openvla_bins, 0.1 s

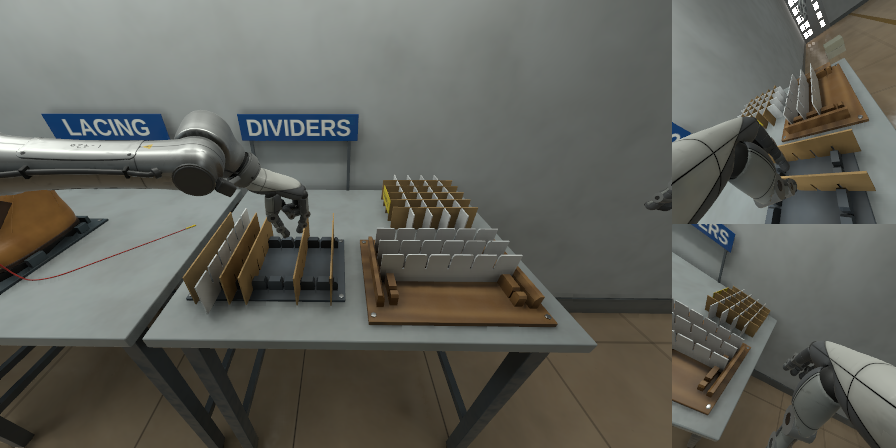R 512 -1 343, 0 84 55, 15 -54 83, 104, tips 9 -10 133, 25 112 135, 7 113 135, -11 113 131. L -94 12 533, 4 81 59, -89 30 -36, 5, tips 16 -35 134, 17 -66 136, 7 -47 80, -11 -43 71. Base. Head 9 33. Camera 439, 0 -83 -55

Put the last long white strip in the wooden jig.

128 128 128 128 128 128 255 128 128 128 128 128 128 128 128 128 128 128 128 110 127 130 126 140 136 12 128 128 128 128 128 128 128 128 128 128 128 128 128 128 128 128 128
